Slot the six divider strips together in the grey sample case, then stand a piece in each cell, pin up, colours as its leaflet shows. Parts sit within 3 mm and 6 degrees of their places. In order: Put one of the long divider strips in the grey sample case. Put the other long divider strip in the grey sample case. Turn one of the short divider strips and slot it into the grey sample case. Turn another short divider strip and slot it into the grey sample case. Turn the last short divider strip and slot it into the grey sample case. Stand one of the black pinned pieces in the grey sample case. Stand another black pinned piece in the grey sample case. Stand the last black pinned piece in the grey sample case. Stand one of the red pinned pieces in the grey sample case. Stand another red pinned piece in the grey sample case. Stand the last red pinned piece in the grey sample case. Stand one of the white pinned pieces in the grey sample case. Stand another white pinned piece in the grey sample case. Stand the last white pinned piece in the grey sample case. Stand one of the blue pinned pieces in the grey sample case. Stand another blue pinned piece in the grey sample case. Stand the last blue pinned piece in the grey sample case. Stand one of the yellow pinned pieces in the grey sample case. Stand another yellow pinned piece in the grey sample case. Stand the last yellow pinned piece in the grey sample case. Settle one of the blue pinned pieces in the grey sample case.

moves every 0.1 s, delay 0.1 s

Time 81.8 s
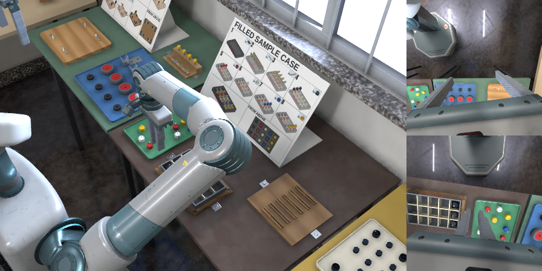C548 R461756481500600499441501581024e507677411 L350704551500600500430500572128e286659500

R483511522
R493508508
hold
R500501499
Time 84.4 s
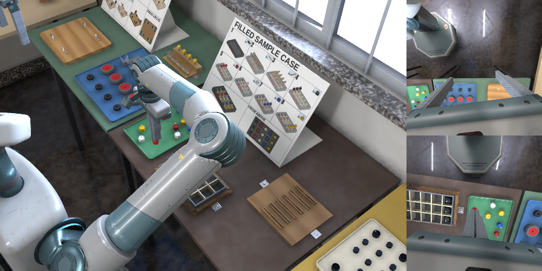C548 R467753481500600500441500581002e510678408 L350704550500600500430500572128e286659500

R562495465e529512449
R560498465e526514452
R556502468e523515456
R544506474
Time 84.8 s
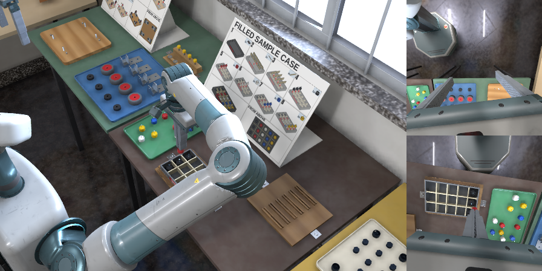C548 R485752471499600500441499581002e517681394 L350704550500600500430500572128e286659500

R527511484
R511512493
hold
hold
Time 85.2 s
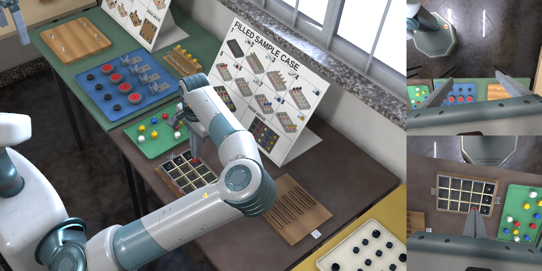C548 R494756466500600500441500581002e522686386 L350704551500600500430500572128e286659500

hold
hold
R500509499
R500518498
R500520498
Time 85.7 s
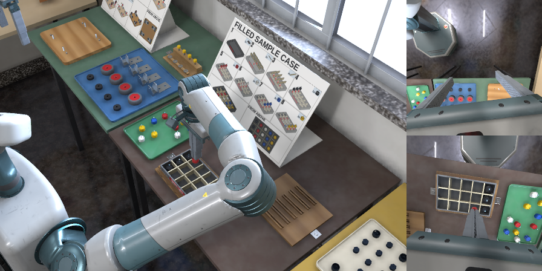C548 R494758466500600500441500581002e522687386 L350704550500600500430500572128e286659500

R500514499501500500500
R500506499
hold
hold
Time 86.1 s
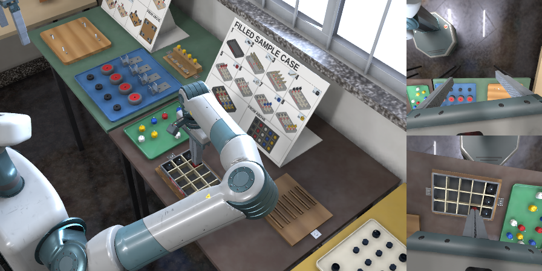C548 R494762466500600500441500581002e523689386 L350704551500600500430500572128e286659500

hold
R500500499500500500522
hold
hold
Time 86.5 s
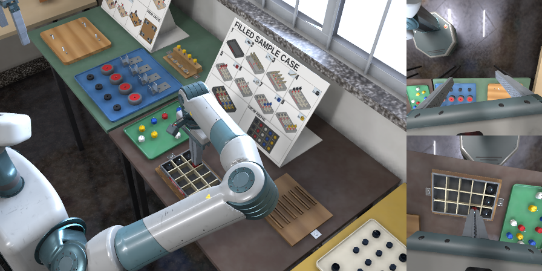C548 R494762466500600500441500581016e523689386 L350704551500600500430500572128e286659500

hold
R499498499
R499492499
R499486501e495492501
R495482512e491489512
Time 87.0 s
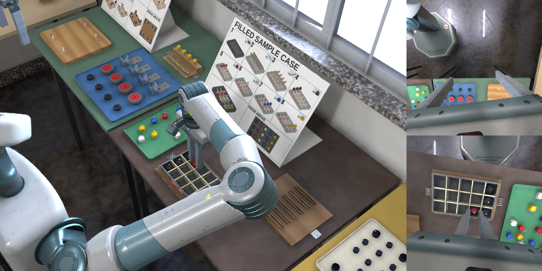C548 R494761466500600500441500581024e523688386 L350704551500600500430500572128e286659500

R489483525e487489527
R483486540e484491542
R479490549e481494551
R478494553e478497554
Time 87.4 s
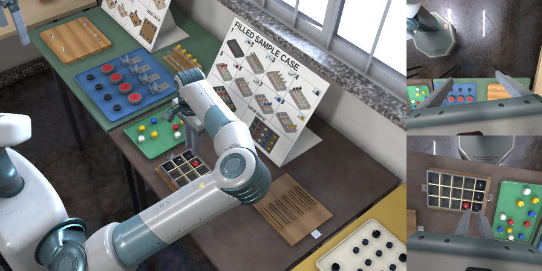C548 R490756475500600500441500581024e520685393 L350704550500600500430500572128e286660500

R477497554e476500555
R477500554e474502554
R477501553
R479505550
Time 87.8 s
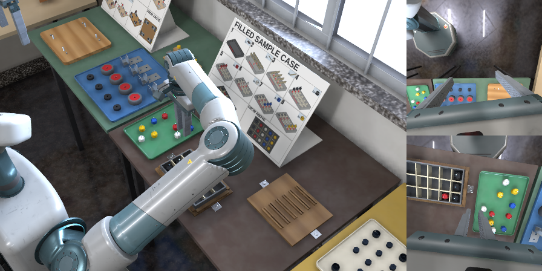C548 R483755494500600500441500581024e512684411 L350704551500600500430500572128e286659500

R482508543
R488510529
R494509514
hold
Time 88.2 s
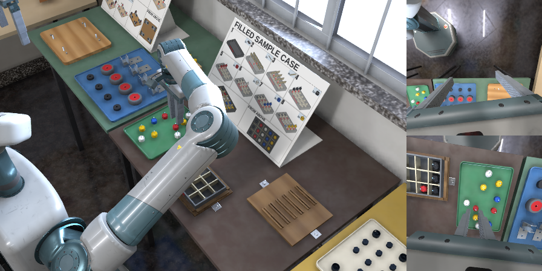C548 R477758507500600500441500581024e504687426 L350704551500600500430500572128e286659500

hold
hold
hold
R500506499
R499511498
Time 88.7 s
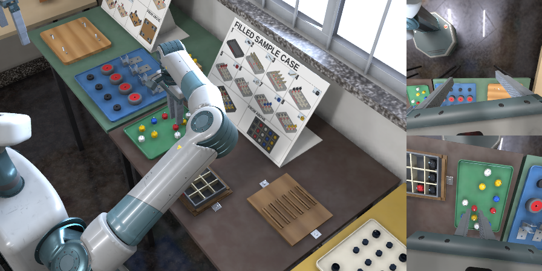C548 R477759508500600500441500581024e504688427 L350704550500600500430500572128e286659500

R499514498
R500510498
hold
R500502498
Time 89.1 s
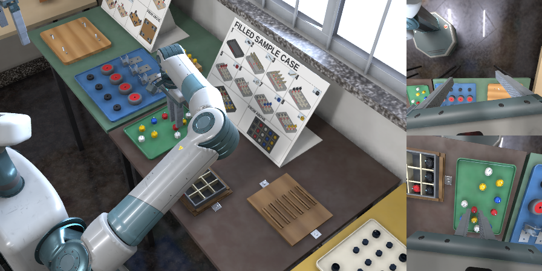C548 R477763508500600500441500581024e505690427 L350704551500600500430500572128e286659500

hold
hold
R500499499
hold
R500499499500500500476
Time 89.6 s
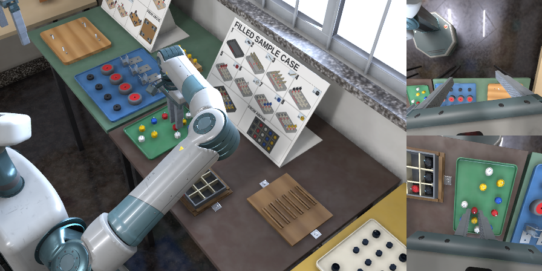C548 R477764508500600500441500581024e505690427 L350704551500600500430500572128e286659500

hold
hold
R500499499
R500492499
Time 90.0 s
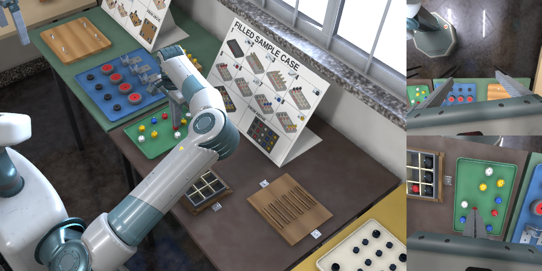C548 R477764508500600500441500581002e505690427 L350704551500600500430500572128e286659500

R500479499e494490500
R501470491e496484492
R504470477e504483480
R508478460e515485466
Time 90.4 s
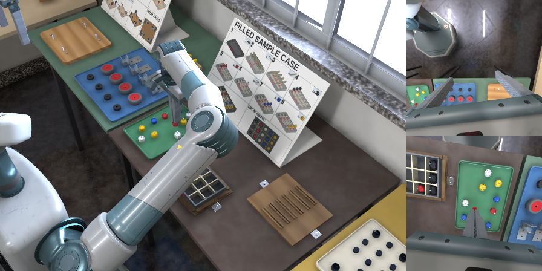C548 R477756506500600500441500581002e505685424 L350704551500600500430500572128e286659500

R511485448e522489456
R513491441e524491450
R513494438e524494447
R513497437e523497446
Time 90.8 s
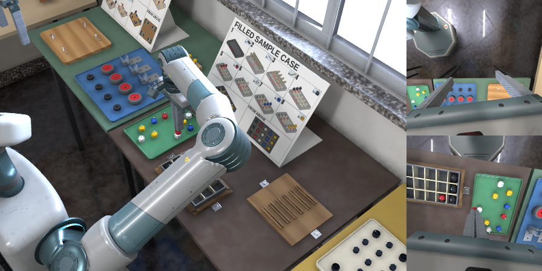C548 R481753488500600501441499581002e512682408 L350704550500600500430500572128e286659500

R513498436e521500445
R513501438e519502446
R513503443e517505449
R510507455e513507462
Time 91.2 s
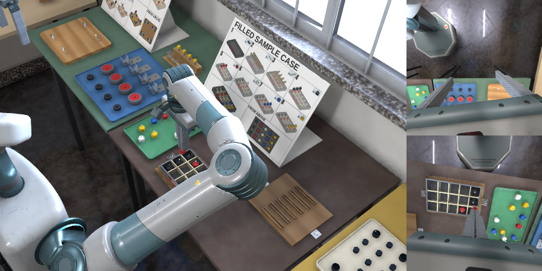C548 R485753470500600501441499581002e518681393 L350704550500600500430500572128e286660500

R506511473e509508479
R502512488e505507494
hold
hold
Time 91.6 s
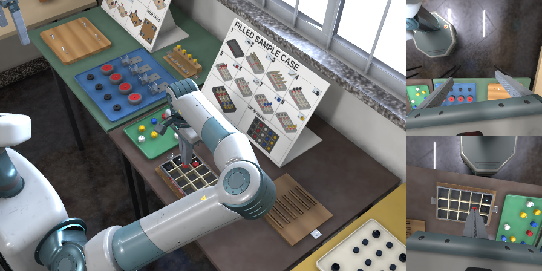C548 R487756461500600500441500581002e521683383 L350704550500600500430500572128e286660500

hold
hold
R500509498
R500518498
R500520498
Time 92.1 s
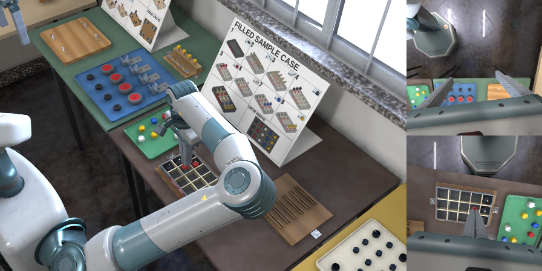C548 R487759461500600500441500581002e522685384 L350704550500600500430500572128e286660500

R500514499
hold
R500502499
hold
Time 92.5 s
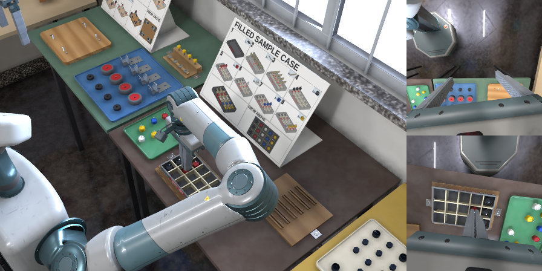C548 R487762461500600500441500581002e523687384 L350704551500600500430500572128e286660500

hold
R500500499500500500522
hold
hold
hold
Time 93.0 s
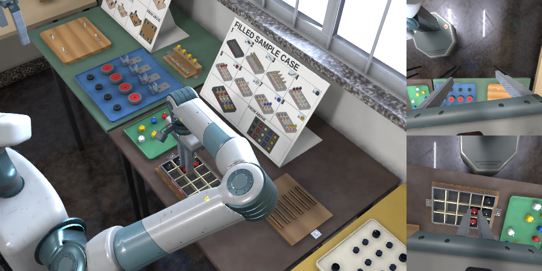C548 R487763461500600500441500581024e523687384 L350704551500600500430500572128e286660500

R500498499
R500492499
R499486501
R495482515e492490514
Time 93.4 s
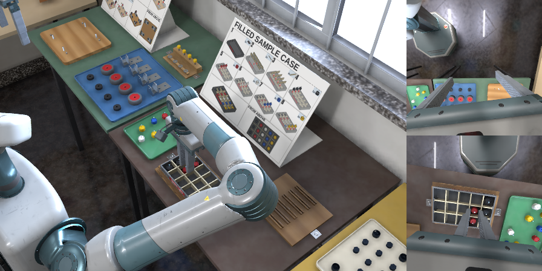C548 R487761461500600500441500581024e523686384 L350704551500600500430500572128e286660500

R489483531e486488531
R483487547e481489548
R480491557e478493557
R479494561e476497561
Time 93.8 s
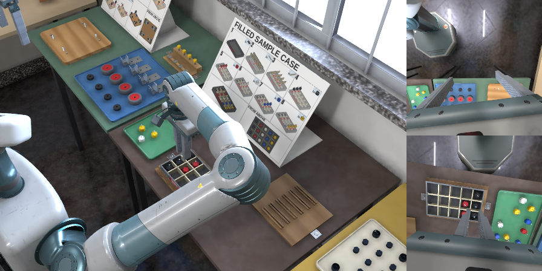C548 R483756471500600500441500581024e519683392 L350704550500600500430500572128e286660500

R478496563e474501561
R478498563e471503560
R478499564e469506559
R479501564e466509558
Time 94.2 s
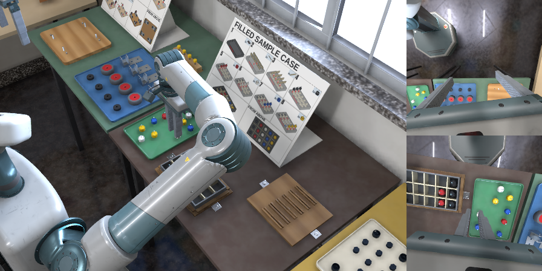C548 R476755493500600499441501581024e510682413 L350704551500600500430500572128e286659500

R479502563e464512557
R480506559e465516553
R482507551e467516546
R489509534e478513531
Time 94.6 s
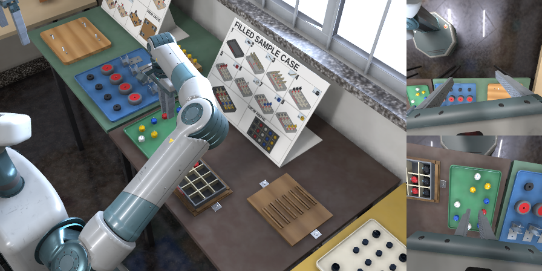C548 R469756514500600499441501581024e499686432 L350704551500600500430500572128e286659499

R495508517
R500505505
hold
hold
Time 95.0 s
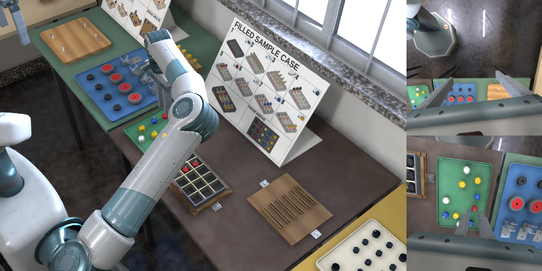C548 R467759521500600500441500581024e493689440 L350704550500600500430500572128e286659499

hold
R499506499
R499512499
R500514499
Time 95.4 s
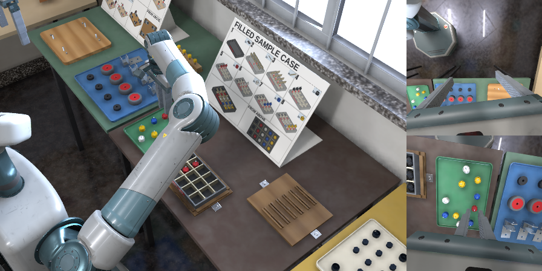C548 R467760521500600500441500581024e494689440 L350704551500600500430500572128e286659499

R500510499
hold
hold
hold
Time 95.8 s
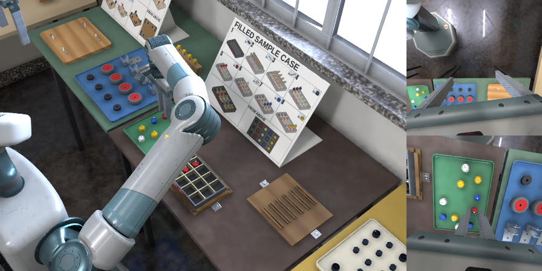C548 R467764521500600500441500581024e494691440 L350704551500600500430500572128e286659499

R500499499500500501476
hold
hold
hold
R500497499
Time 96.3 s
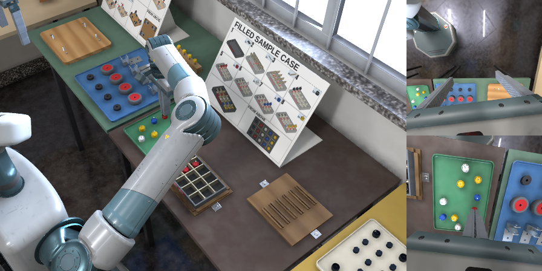C548 R467764521499600500441500581002e495692440 L350704551500600500430500572128e286659499

R500486499
R501474496
R503470481
R507474464e515479470
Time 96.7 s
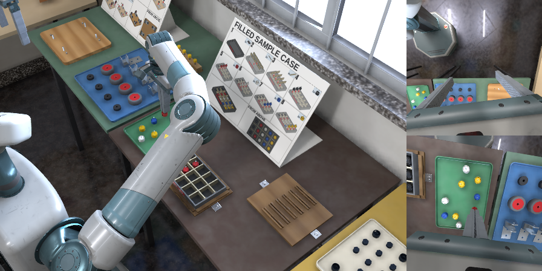C548 R467759521499600500441499581002e494690440 L350704551500600500430500572128e286659499

R510482446
R513488436
R513492430
R513495429499500500500e532489443
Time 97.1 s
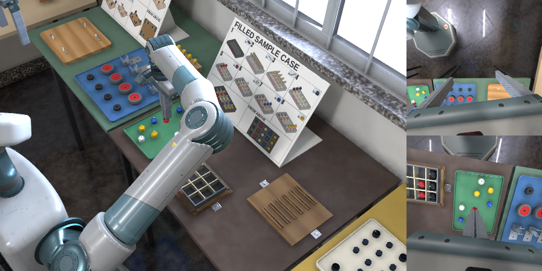C548 R471753504500600501441499581002e501683426 L350704550500600500430500572128e286659499

R513496428e529491442
R513497428e526493440
R514499428e525498439
R514501429e523501438
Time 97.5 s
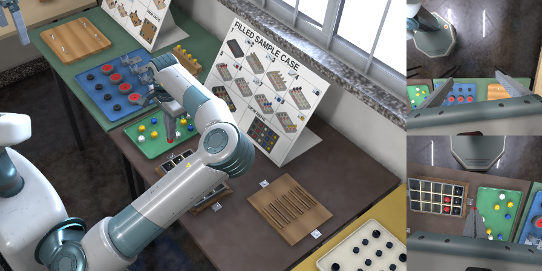C548 R475752480500600501441499581002e512679406 L350704551500600500430500572128e286659500

R513503432e520504441
R511505440e517506448
R507509459
R504512478
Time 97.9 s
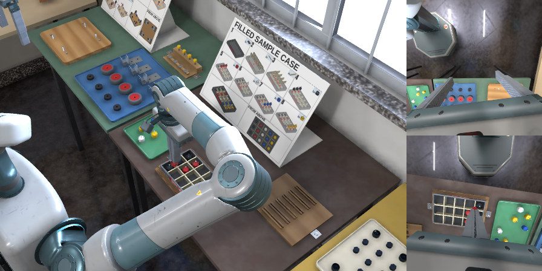C548 R479753459500600501441499581002e519680385 L350703550500600500430500572128e286660500

R501510492
R500506498
hold
hold
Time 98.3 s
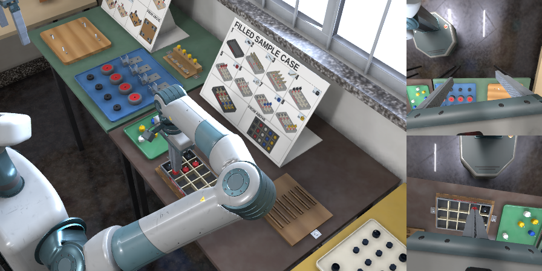C548 R479756455500600500441500581002e521682381 L350704551500600500430500572128e286659500

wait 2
R500509499
R500517499
R500519499
R500513499
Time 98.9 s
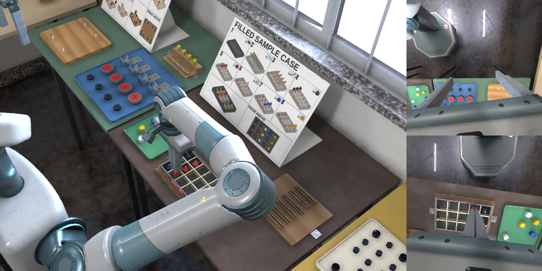C548 R479759455500600500441500581002e521683382 L350704550500600500430500572128e286659500

R500506500
R500502499
hold
hold
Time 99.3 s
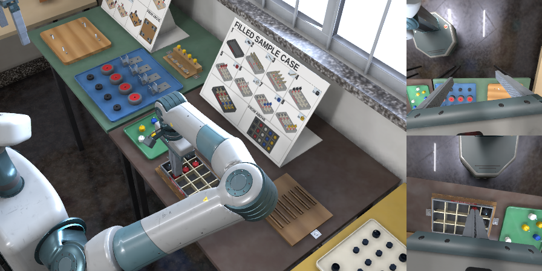C548 R479762456500600500441500581002e522685383 L350704551500600500430500572128e286659500

R500500499500500500522
hold
hold
hold
R500495499
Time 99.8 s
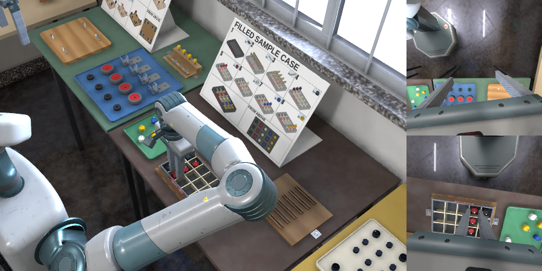C548 R479762456500600500441500581024e522685383 L350704551500600500430500572128e286659500

R500489499
R496483510e493490508
R491480529e486487527
R485485548e481488547
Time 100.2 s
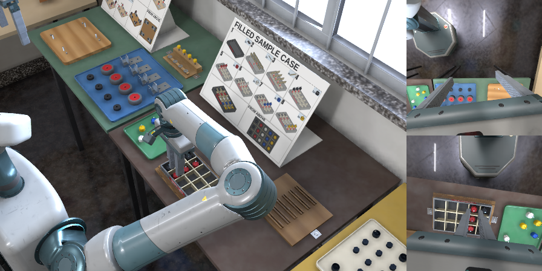C548 R479759457500600500441500581024e522684383 L350703550500600500430500572128e286659500

R482496560e480495559
R485505552e483501553
R491509533
R496508513
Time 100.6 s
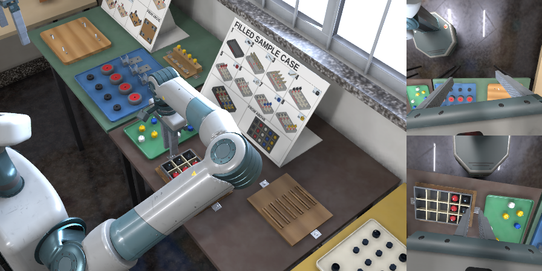C548 R474758475500600499441501581024e515681400 L350704551500600500430500572128e286659500

hold
hold
hold
hold
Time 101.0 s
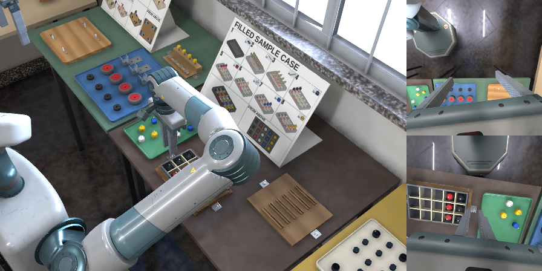C548 R473759477500600500441500581024e514682403 L350704550500600500430500572128e286659500

R506492520
R511486540
R515490558e483507543
R515501560e482512546
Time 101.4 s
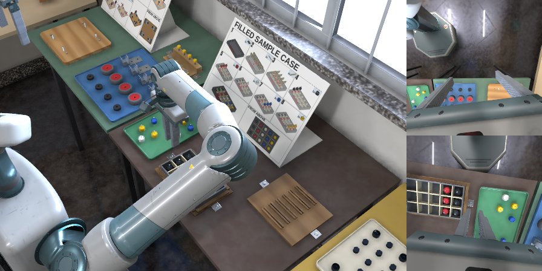C548 R476757485500600500441500581024e513682407 L350703550500600500430500572128e286659500

R511508544
R506509523
R502506507
hold
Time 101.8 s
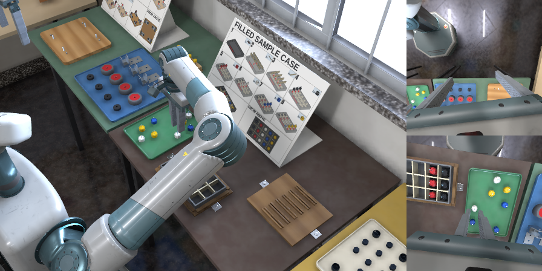C548 R479759499500600499441500581024e509686419 L350704551500600500430500572128e286660500

R500501499
hold
hold
hold
R500505498
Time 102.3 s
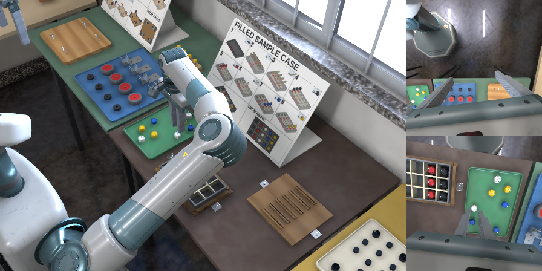C548 R479760499500600500441500581024e509686419 L350704551500600500430500572128e286660500

R499510498
R499512498
R499509498
R500505498
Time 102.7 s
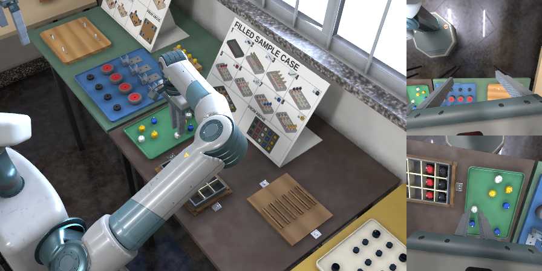C548 R479762499500600500441500581024e509688420 L350704551500600500430500572128e286660500

hold
R500500499
hold
hold
R500499499500500500476
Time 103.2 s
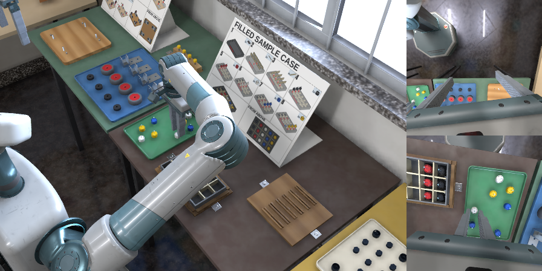C548 R479764499500600500441500581024e510688420 L350704551500600500430500572128e286660500

hold
hold
hold
R500492499
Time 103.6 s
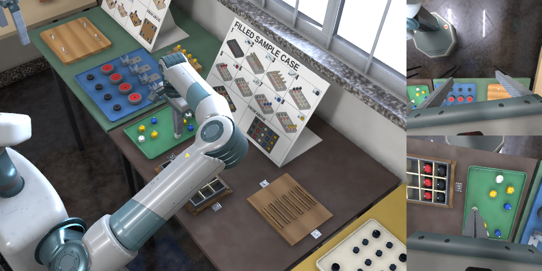C548 R479764499500600500441500581002e510688420 L350704551500600500430500572128e286660500

R500479499
R503470492
R509471480e504486479
R517478466e512488467
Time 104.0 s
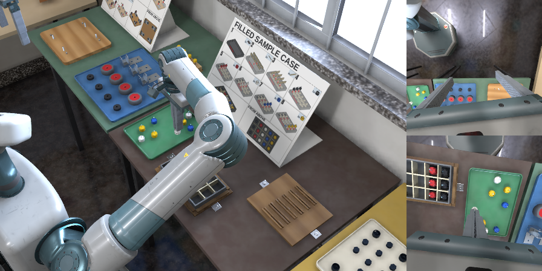C548 R479757498500600500441500581002e509686419 L350704551500600500430500572128e286660500

R523485456e519493457
R526490450e522497452
R527494448e522501449
R527496447e520503448
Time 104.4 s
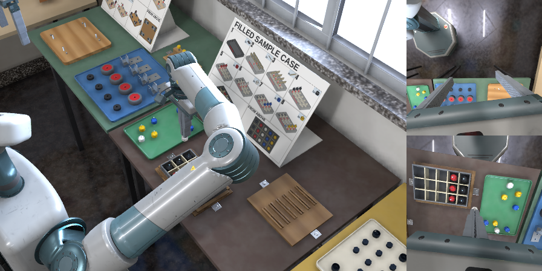C548 R487753484500600501441500581002e514683405 L350704550500600500430500572128e286659500

R527498446e519506447
R526500448e517508449
R524503452e515509452
R519507463
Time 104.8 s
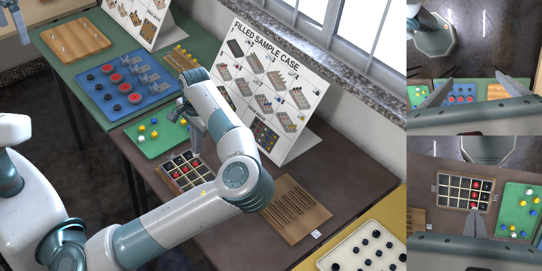C548 R495752466500600501441499581002e521684387 L350704550500600500430500572128e286660500

R511511477
R505512490
R501508497
hold
